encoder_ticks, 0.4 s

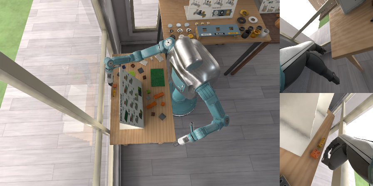R joints 72 23 -14 64 51 -94 -47, 673 -277 69, -2 -9 -100, 57 81 -9, 0, tips 18 40 106, 19 54 108, 7 43 73. L joints -11 41 41 132 54 -82 5, 400 439 32, 0 0 -100, -100 0 0, 96, tips 15 12 123, 21 -106 124, 4 -106 125. Torso joints 152. Base. Camera 707 396 1332, -15 -34 -93, -89 46 -2
2866,2305,1887,2777,2631,982,1513,0,18,40,106,19,54,108,7,43,73,1928,2517,2510,3553,2667,1116,2101,96,15,12,123,21,-106,124,4,-106,125,152,0,0,2048

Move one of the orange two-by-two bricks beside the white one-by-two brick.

2853,2304,1899,2775,2647,991,1500,0,18,38,106,19,56,108,5,43,74,1928,2517,2509,3553,2667,1116,2102,96,15,12,123,21,-106,124,4,-106,125,152,0,0,2048
